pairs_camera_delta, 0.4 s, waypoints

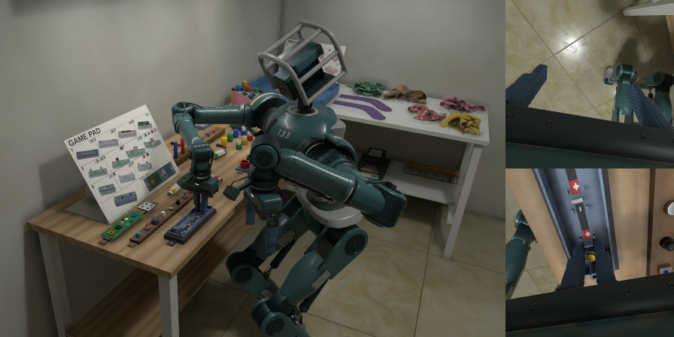R -175 137 1530, -4 89 45, -91 -22 35, 15. L 17 151 1055, -5 90 44, -37 -43 83, 110. Base. Camera 838, 5 -90 -44

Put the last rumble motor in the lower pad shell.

R: position x=+1 y=+0 z=+1 grip=-6 | L: position x=+0 y=+0 z=+0 | base forward=+0 left=+0 turn_left=+0.0
